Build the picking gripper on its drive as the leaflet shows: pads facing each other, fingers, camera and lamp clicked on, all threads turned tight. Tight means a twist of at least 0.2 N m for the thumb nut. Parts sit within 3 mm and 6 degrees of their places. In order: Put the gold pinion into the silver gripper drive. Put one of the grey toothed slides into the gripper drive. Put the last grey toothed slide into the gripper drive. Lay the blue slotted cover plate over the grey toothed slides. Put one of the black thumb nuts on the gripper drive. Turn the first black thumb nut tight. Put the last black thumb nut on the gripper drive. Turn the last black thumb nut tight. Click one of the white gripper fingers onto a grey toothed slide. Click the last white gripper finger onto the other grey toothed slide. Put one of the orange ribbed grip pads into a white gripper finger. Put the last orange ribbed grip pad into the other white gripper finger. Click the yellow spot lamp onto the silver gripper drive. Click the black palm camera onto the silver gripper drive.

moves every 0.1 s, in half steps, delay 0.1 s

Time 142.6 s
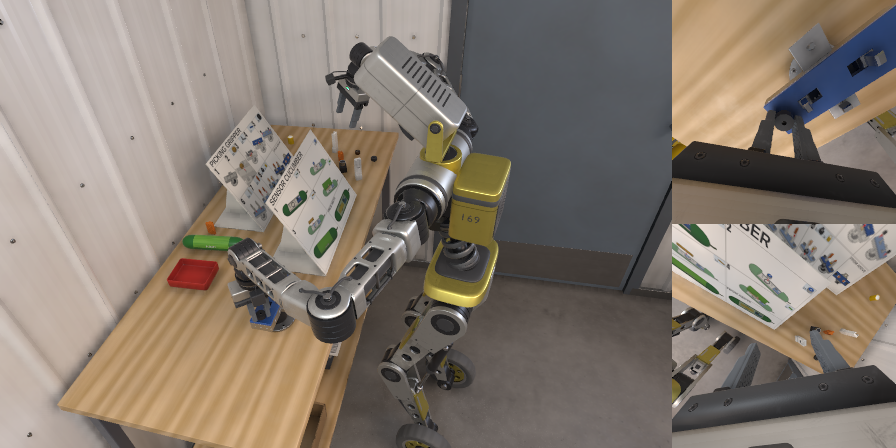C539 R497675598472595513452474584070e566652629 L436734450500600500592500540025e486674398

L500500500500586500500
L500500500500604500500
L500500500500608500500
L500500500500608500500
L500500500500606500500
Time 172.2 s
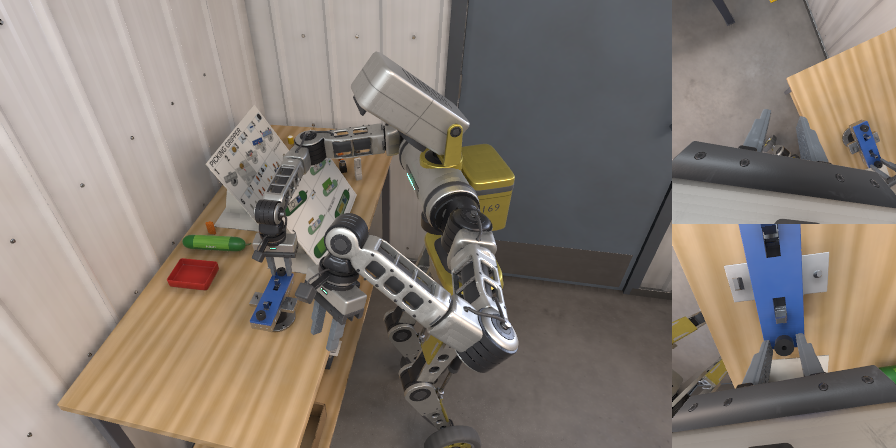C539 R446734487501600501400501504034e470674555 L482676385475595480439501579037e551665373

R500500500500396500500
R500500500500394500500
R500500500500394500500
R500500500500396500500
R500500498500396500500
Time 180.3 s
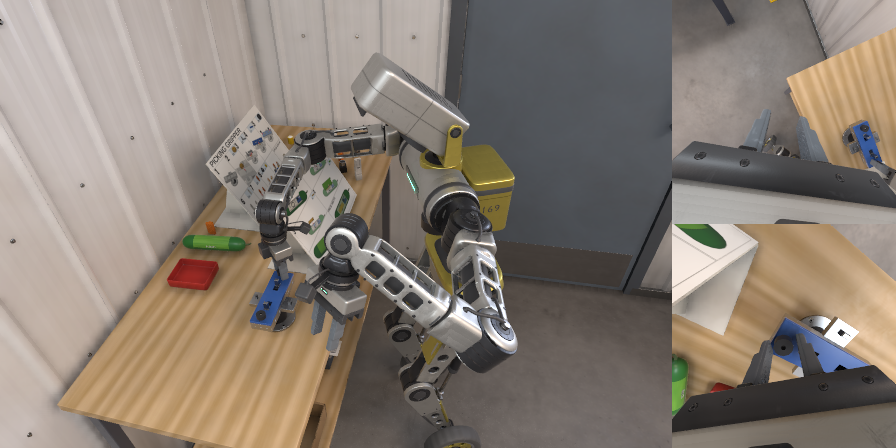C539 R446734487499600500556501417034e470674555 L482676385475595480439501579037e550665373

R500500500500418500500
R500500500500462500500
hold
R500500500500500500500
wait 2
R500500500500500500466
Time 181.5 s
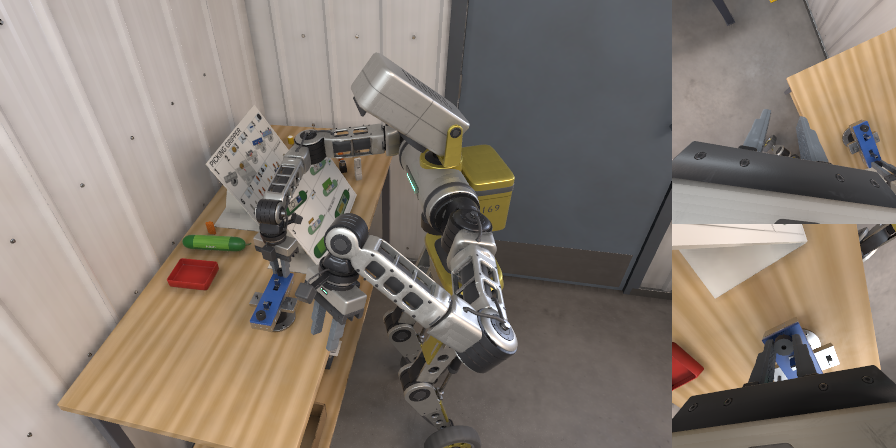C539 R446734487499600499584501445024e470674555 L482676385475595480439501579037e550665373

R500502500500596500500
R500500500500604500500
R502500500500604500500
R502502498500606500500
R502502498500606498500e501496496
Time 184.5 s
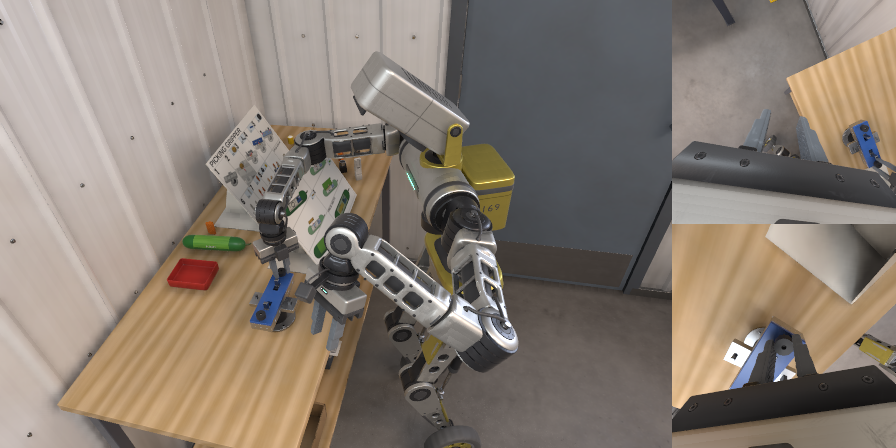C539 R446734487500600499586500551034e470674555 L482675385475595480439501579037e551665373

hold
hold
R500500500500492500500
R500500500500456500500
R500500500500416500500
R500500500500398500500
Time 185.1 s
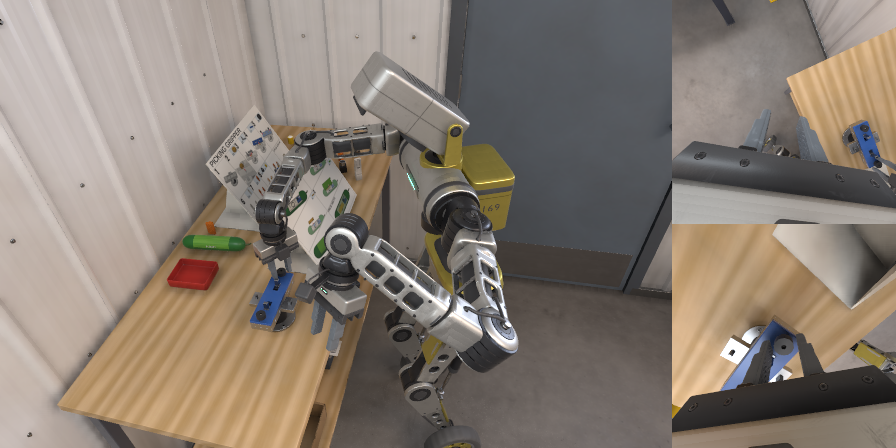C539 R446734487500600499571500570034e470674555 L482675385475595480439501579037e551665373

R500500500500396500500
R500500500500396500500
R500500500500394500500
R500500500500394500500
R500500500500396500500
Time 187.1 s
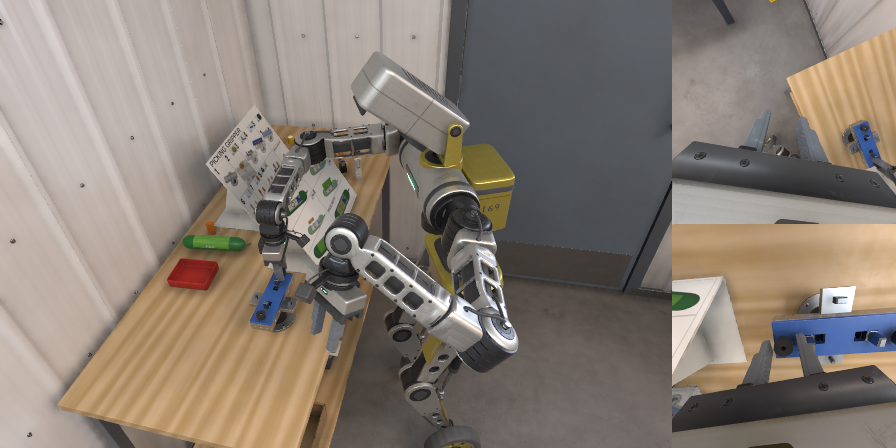C539 R446734487500600500499500400034e470674555 L482675385475595480439501579037e551665373

R500500500500396500500
R500500500500396500500
R500500500500402500500
R500500500500440500500
R500500500500480500500
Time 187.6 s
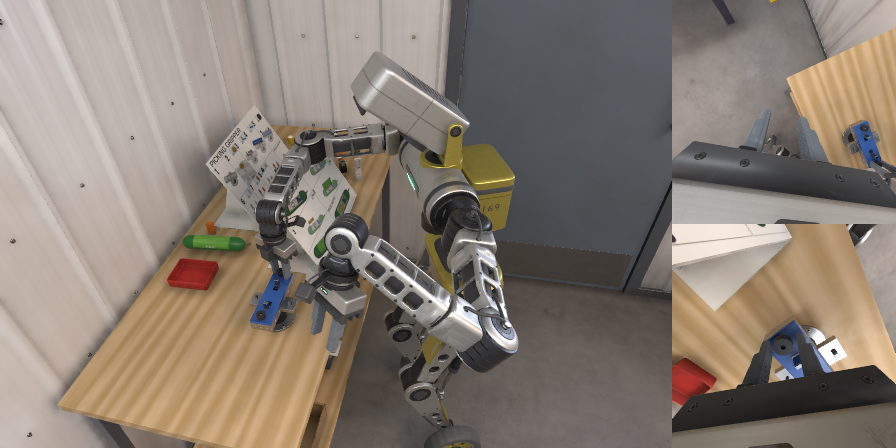C539 R446734487499600500586500449034e470674555 L482676385475595480439501579037e551665373

hold
hold
R500500500500500500466
hold
hold
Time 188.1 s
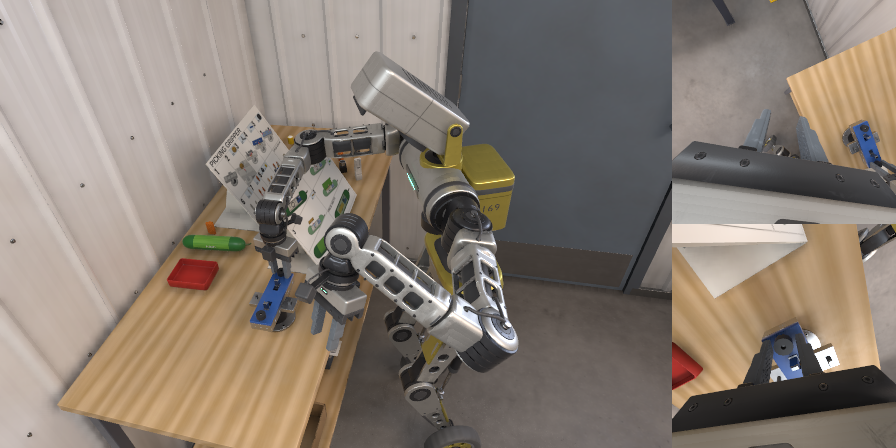C539 R446734487499600500588500452024e470674555 L482676385475595480439501579037e551665373

hold
R500500500500508500500
R500500500500546500500
R502500500500584500500
R502500500500602500500
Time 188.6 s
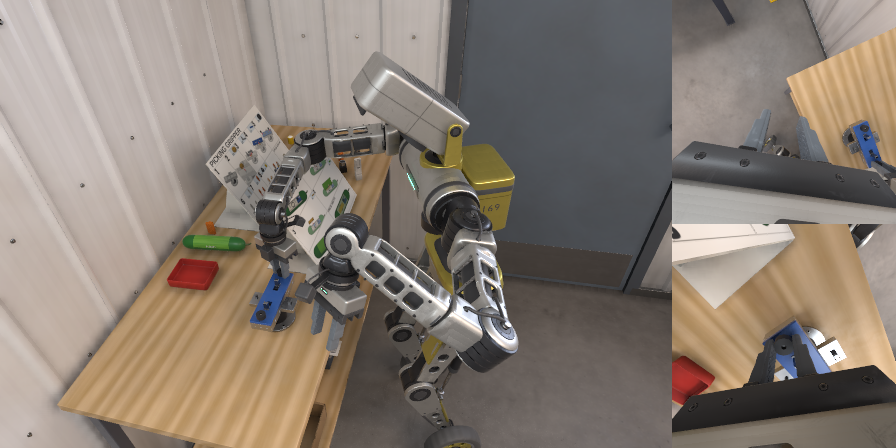C539 R446734487499600500567501426024e470674555 L482676385475595480439501579037e551665373

R502500500500604500500
R502500500500604500500
R502500498500606500500
R502500498500606500500
R502500498500604500500
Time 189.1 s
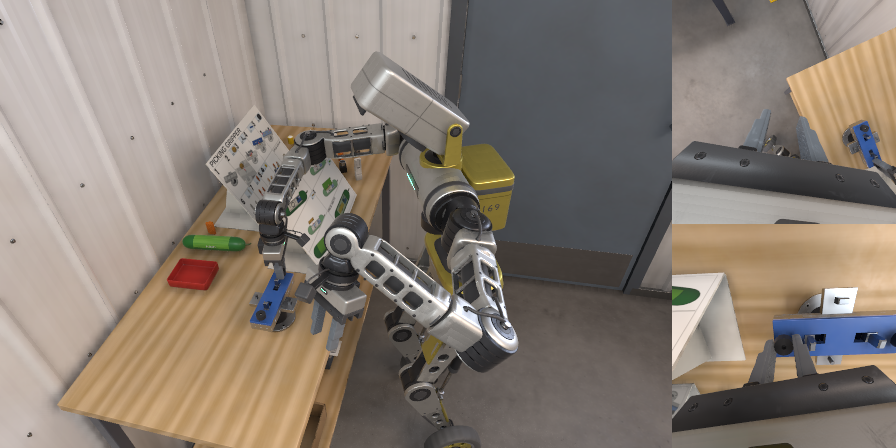C539 R446734487500600501473501404024e470674555 L482675385475595479439501579037e551665373

R502500498500604500500
R502500498500606500500
R502500498500606500500e500492500
R502500498500604500500
R503500496500604500500
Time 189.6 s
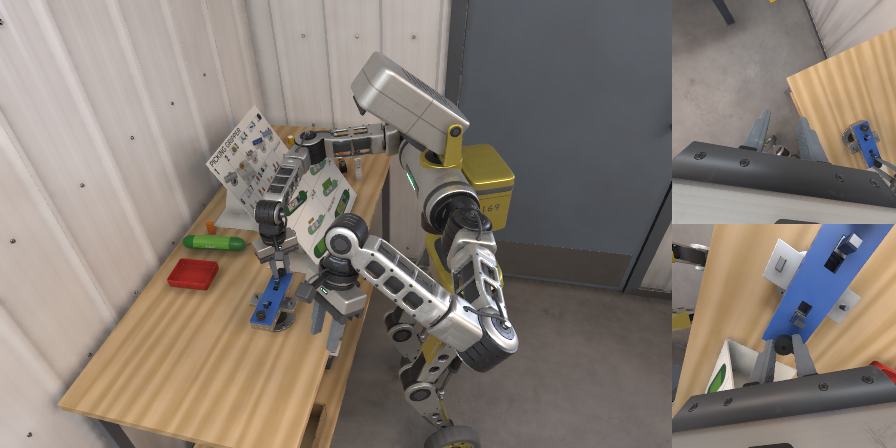C539 R446734488500600501407501462024e470674555 L482676385475595479439501579037e551665373

R501500496500606500500
R501500496500606500500
R501500496500604500500
R501500496500604500500
R501500496500606500500
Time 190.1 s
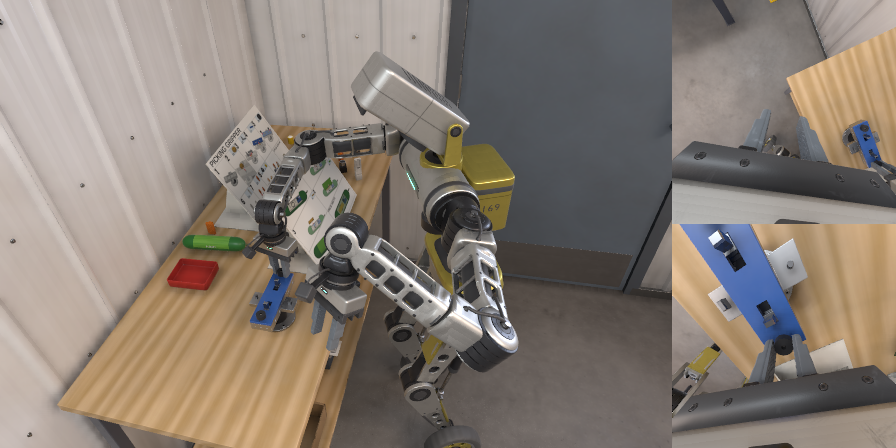C539 R446734487501600500425501566024e470674555 L482675385475595479439501579037e551665373

R501500496500606500500
R498500498500604500500
R498500498500604500500
R498500498500606500500
R498500498500606500500
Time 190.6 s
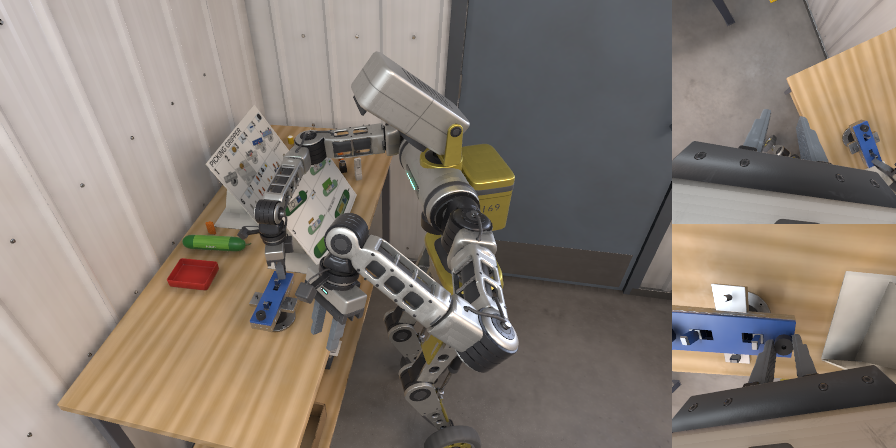C539 R446734487501600499516501599024e470674555 L482675385475595480439501579037e551665373

R498500498500606500500
R498500498502606500500
R498500500502598500500
R500500500500560500500
R500500500500520500500
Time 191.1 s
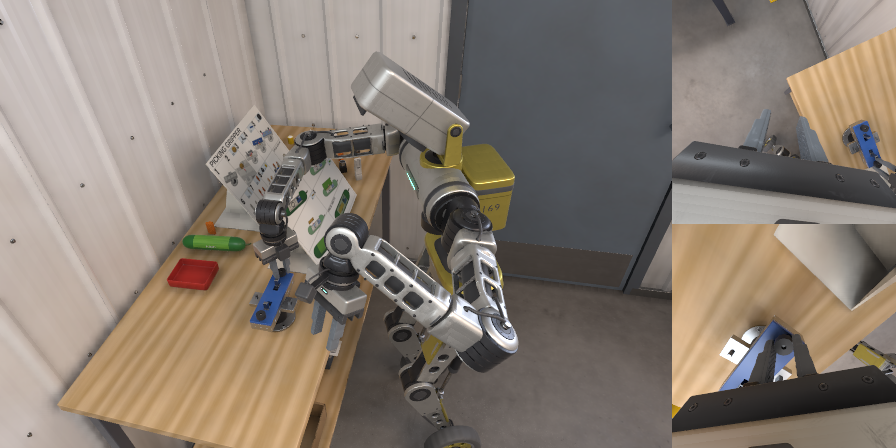C539 R446734487500600499585501552024e470675555 L482676385475595480439501579037e551665373

hold
hold
R500500500500500500510
hold
hold
hold
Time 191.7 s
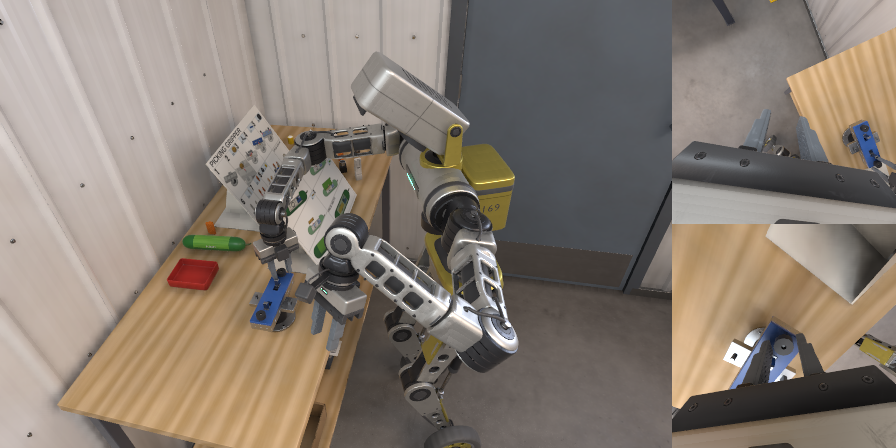C539 R446734487500600499586501551034e470675555 L482676385475595480439501579037e551665373

R500500500500476500500
R500500500500432500500
R500500500500404500500
R500500500500396500500
R500500500500396500500
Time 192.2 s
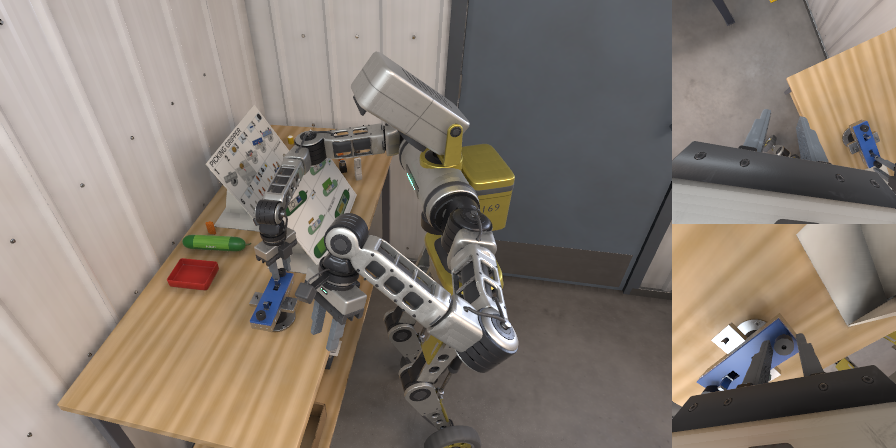C539 R446734487500600499556501583034e470675555 L482675385475595480439501579037e551665373

R500500500500396500500
R500500500500394500500
R500500500500394500500
R500500500500396500500
R500500500500396500500
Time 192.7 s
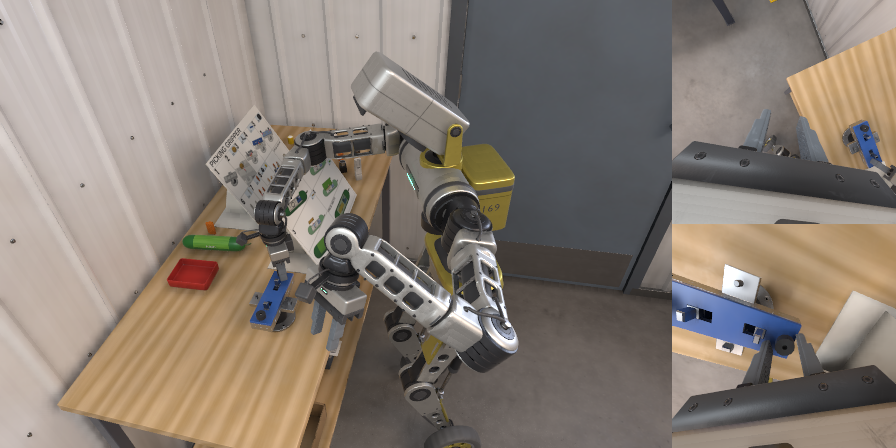C539 R446734487501600500460500592034e471675555 L482676385475595480439501579037e551665373

R500500500500394500500
R500500500500394500500
R498500500498396500500
R498500500498396500500
R500500500500396500500
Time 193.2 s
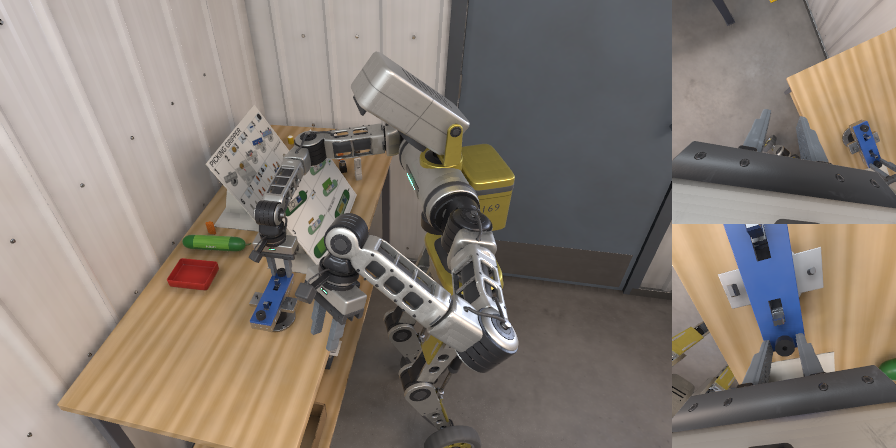C539 R446734487501600501401501515034e471674554 L482676385475595480439501579037e551665373

R500500500500394500500
R500500500500394500500
R500500502500396500500
R500500500500396500500
R500500500500394500500
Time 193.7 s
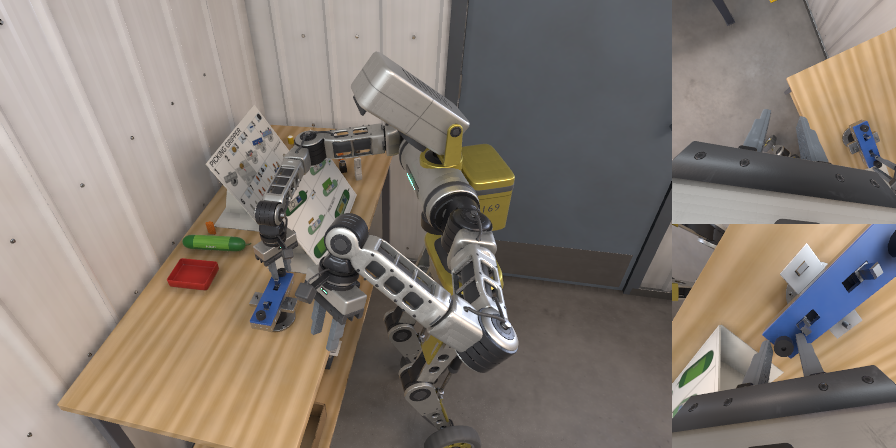C539 R446734487500600501442501419034e470674555 L482675385475595480439501579037e551665373

R500500500500394500500
R500500500500396500500
R500500500500396500500
R500500500500394500500
R500500500500394500500
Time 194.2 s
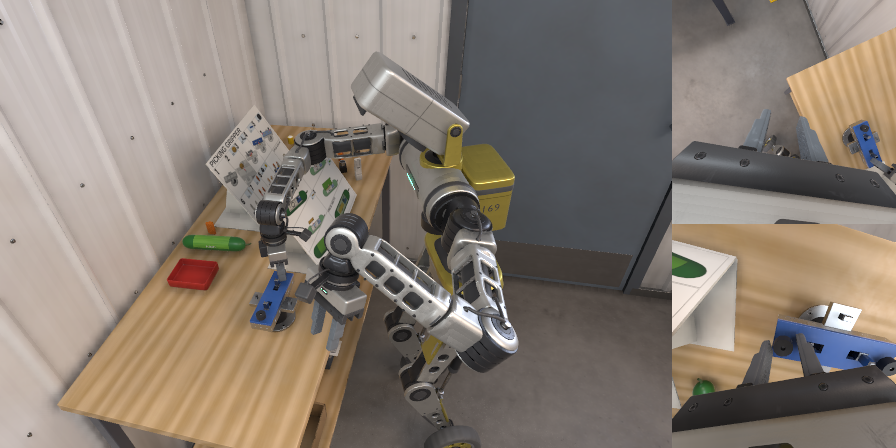C539 R446734487499600500538500407034e470674555 L482676385475595480439501579037e551665373

R500500500500396500500
R500500500500420500500
R500500500500462500500
hold
hold
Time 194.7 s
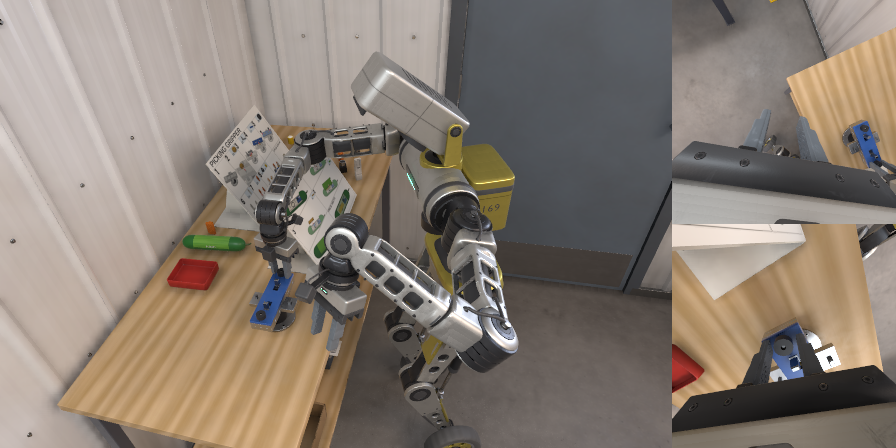C539 R446734487499600500587500451034e470674555 L482676385475595480439501579037e551665373

R500500500500500500466
hold
hold
hold
R500500498500508500500
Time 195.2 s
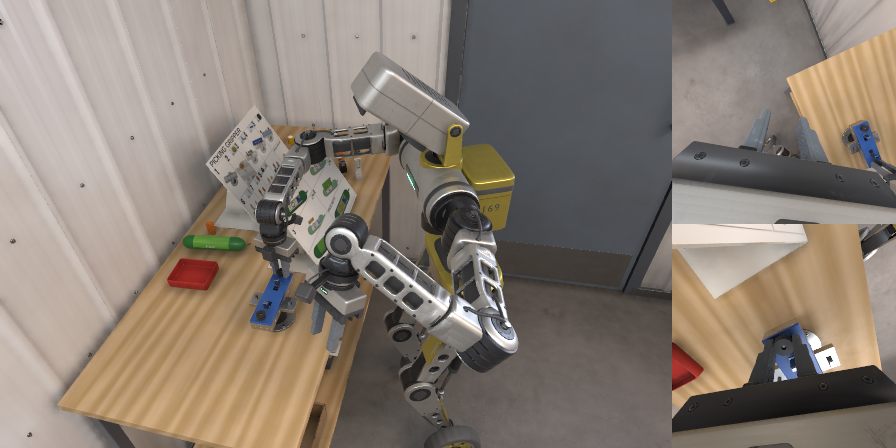C539 R446734487499600500587501452024e470674555 L482676385475595480439501579037e551665373

R500500500500546500500
R500500500500584500500
R500500500500600500500
R500500500500604500500
R500500498500606500500
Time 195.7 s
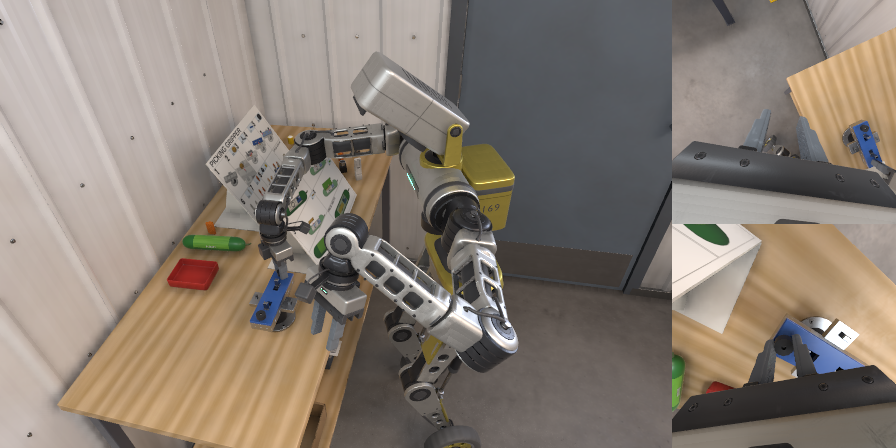C539 R446734487499600500542501409024e470674555 L482675385475595480439501579037e551665373

R502500498500606500500
R502500498500604500500
R502500498500604500500
R502500498500606500500
R502500498500606500500e500492500
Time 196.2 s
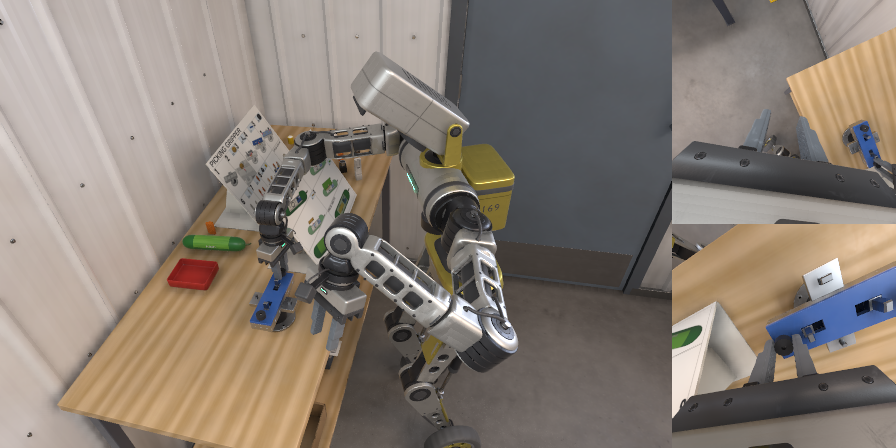C539 R446734487500600501445501416024e470674555 L482675385475595480439501579037e550665373

R502500498500604500500
R500500498500604500500
R500500498500604500500
R500500498500606500500
R500500498500606500500
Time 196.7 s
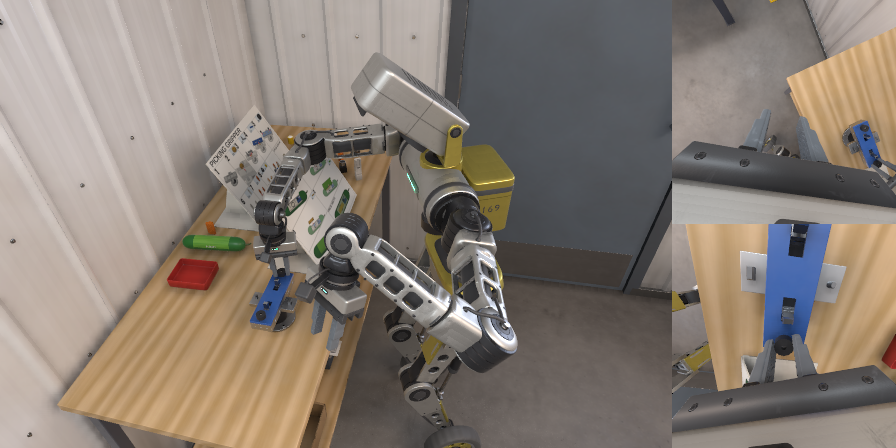C539 R446735487501600501400501501024e470674554 L482675385475595479439501579037e550665373

R500500498500604500500
R500500498500604500500
R500500498500606500500
R500500498500606500500
R500500498500604500500
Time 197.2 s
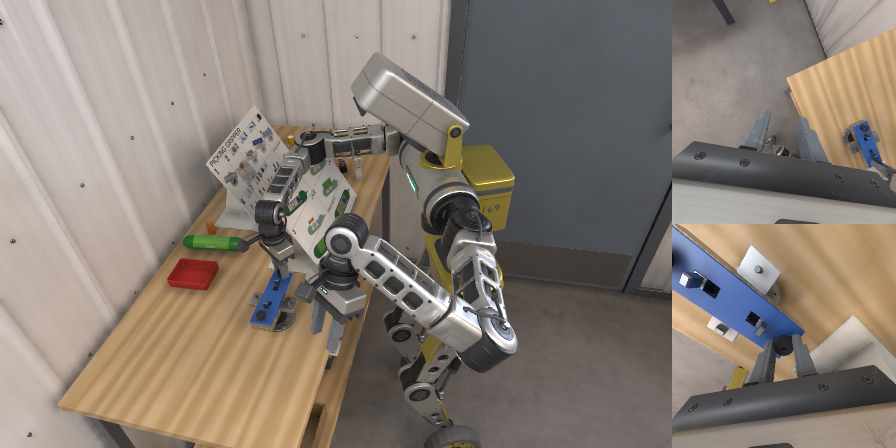C539 R446735487501600500457501590024e470674555 L482675385475595480439501579037e550665373

R500500498500604500500
R500500498502606500500
R500500498502606500500
R500500498500604500500
R500500498500604500500
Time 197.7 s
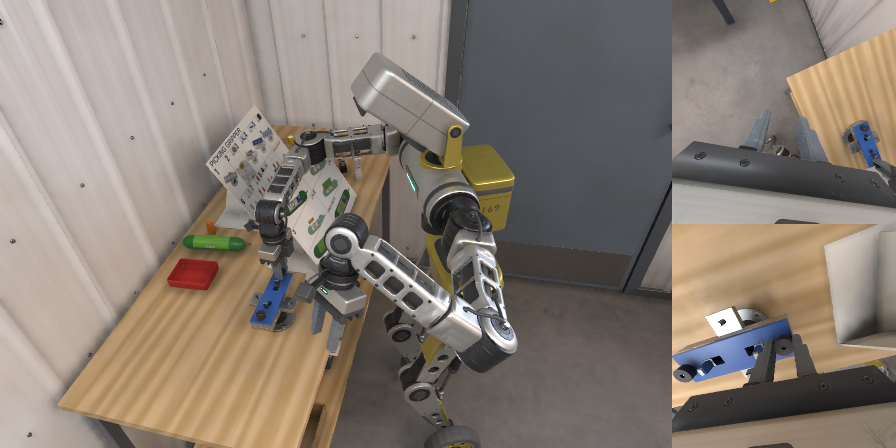C539 R446735487500600499544501590024e470674555 L482675385475595480439501579037e550665373

R500500498500598500500
R500500498500562500500
hold
hold
hold
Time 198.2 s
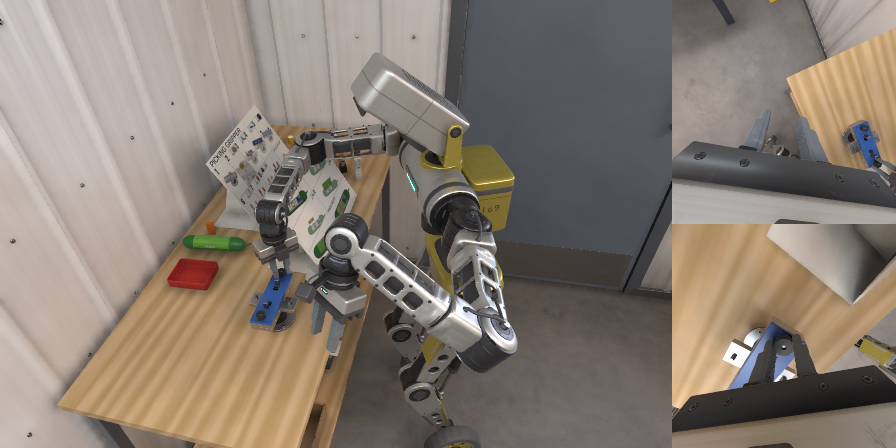C539 R446735487500600499585501552024e470675555 L482675385475595479439501579037e550665373

R500500498500502500510
hold
R500500500500500500500
hold
R500500502500478500500
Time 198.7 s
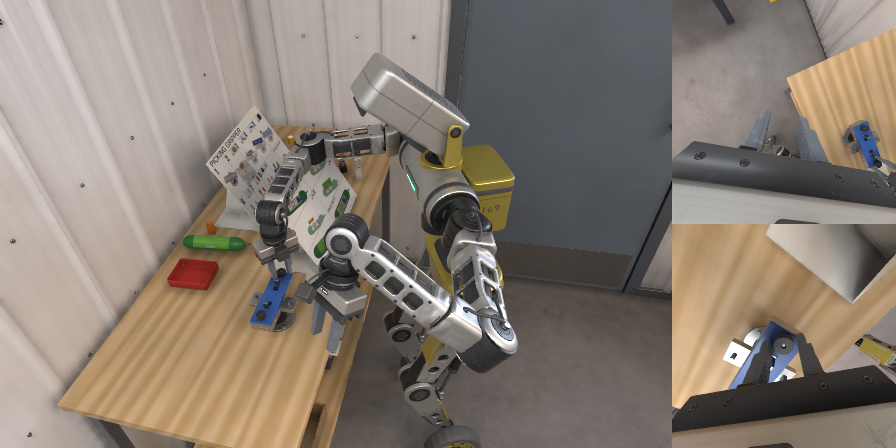C539 R446735487500600499586501551034e470675555 L482675385475595480439501579037e550665373

R500500502500442500500
R500500500500418500500
R500500500500410500500
R500500500500408500500
R500500500500408500500
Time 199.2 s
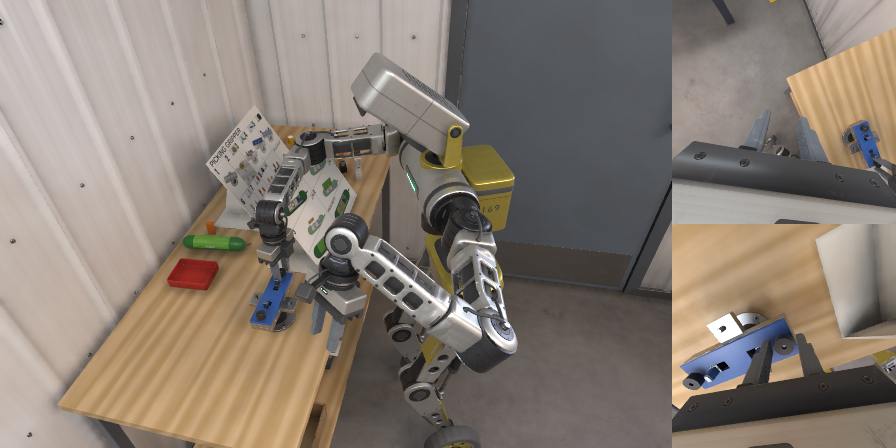C539 R446735487501600499538501593034e470675555 L482676385475595480439501579037e550665373

R500500500500410500500
R500500500500410500500
R500500500500410500500
R500500500500410500500
R500500500500408500500
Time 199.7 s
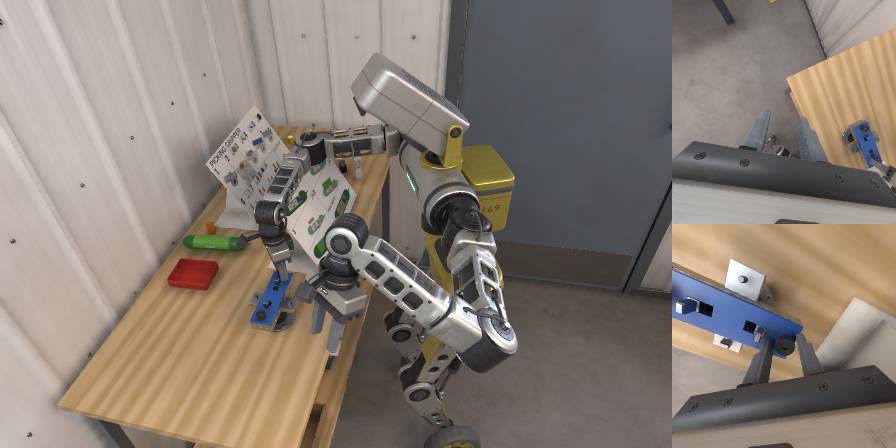C539 R446735487501600500454501589034e470675555 L482676385475595480439501579037e550665373

R500500500500408500500
R500500502500430500500
R498500500500468500500
R498500500
hold
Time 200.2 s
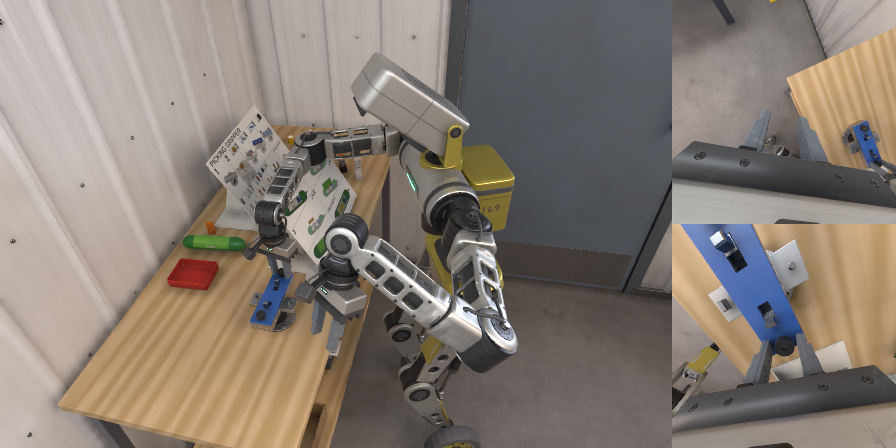C539 R446735487501600501413500548034e471675554 L482676385475595480439501579037e550665373

hold
R500500500498500500466
hold
R502500500500500500500
R502500500
R502500500500520500500
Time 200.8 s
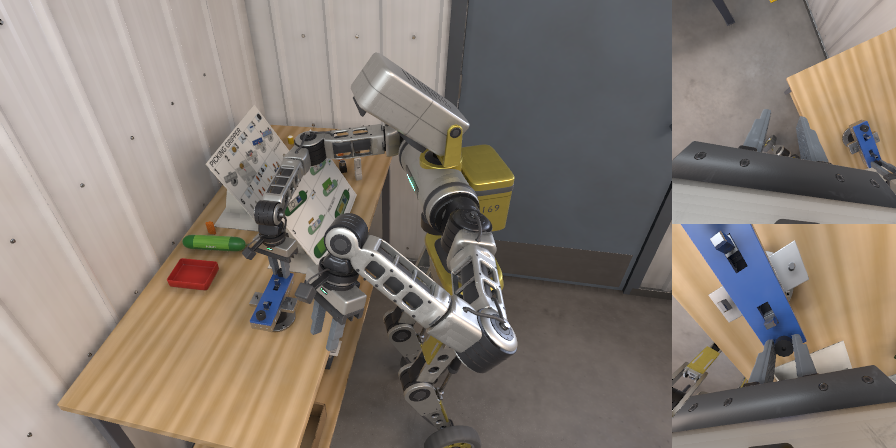C539 R446735487501600500413501548024e470675555 L482676385475595480439501579037e550665373

R502500500500556500500
R502500500500580500500
R502500500500590500500
R502500498500592500500
R500500498500592498500
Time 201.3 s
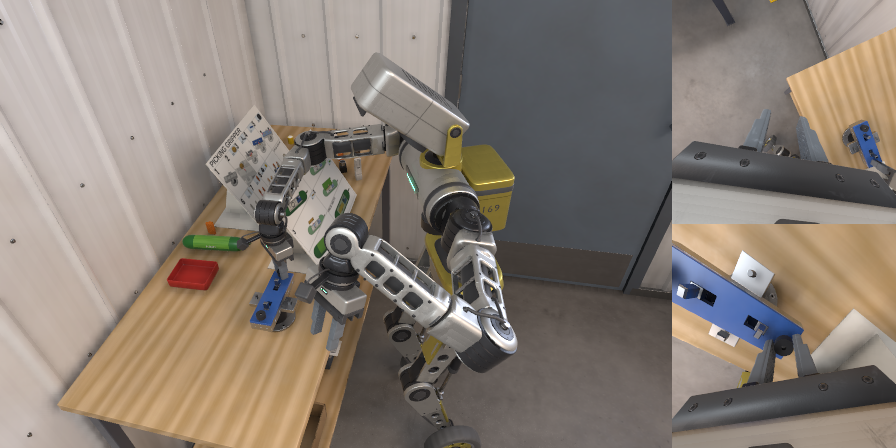C539 R446735487500600500456500590025e470675555 L482675385475595480439501579037e550665373

R500500498500590498500
R500500498500590500500
R502500498500590500500
R500500498498590500500
R500500498498570500500
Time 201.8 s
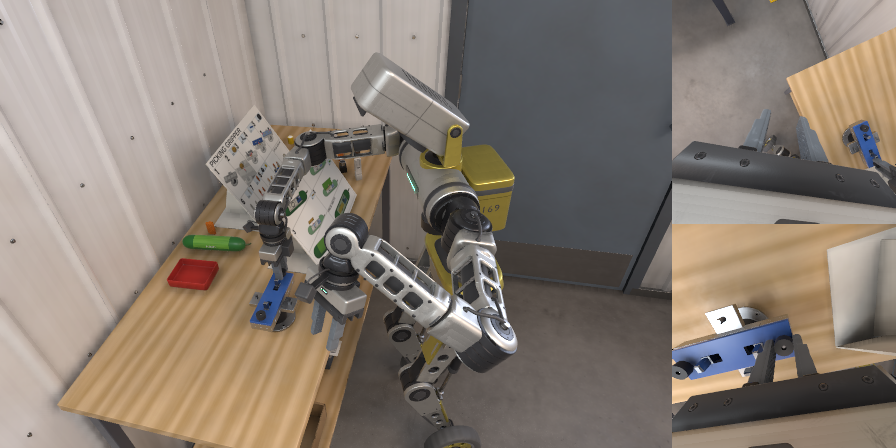C539 R446735487500600499545500589025e471675555 L482675385475595480439501579037e550665373

R500500498500534500500
hold
hold
R500500498500534500500
R500500498500562500500
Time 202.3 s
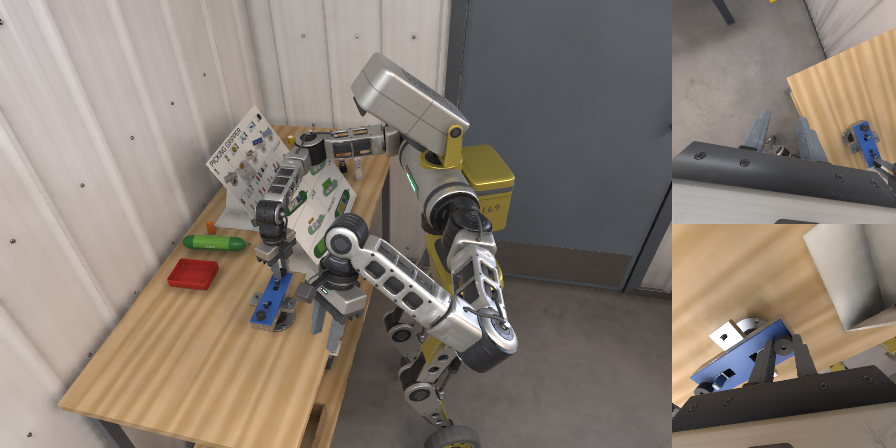C539 R446735487500600500561500579025e471675555 L482675385475595480439501579037e550665373

R500500498500544500500
R498500500500516500500
hold
hold
R498500502500502500513
hold
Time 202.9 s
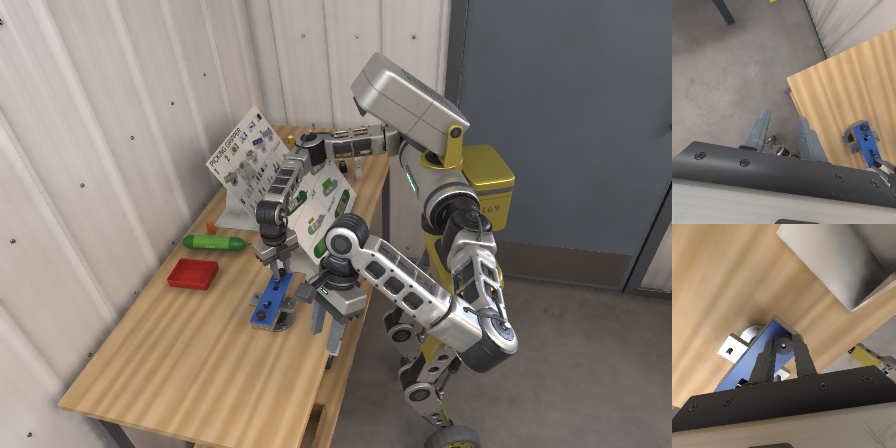C539 R446735487500600500579500561024e471675555 L482675385475595480439501579037e550665373

hold
hold
hold
hold
R500484500
R500464500500502500500
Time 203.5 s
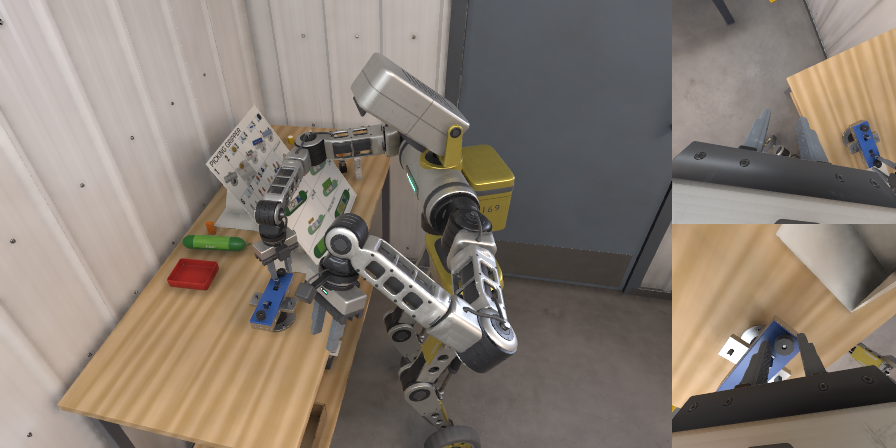C539 R446734487500600500579500561037e471675555 L482676385475595480439501579037e550665373

R498438502500508500500
R493414503502514502500
R485400508501518504500
R473398514499522508500
R455408525494522511500
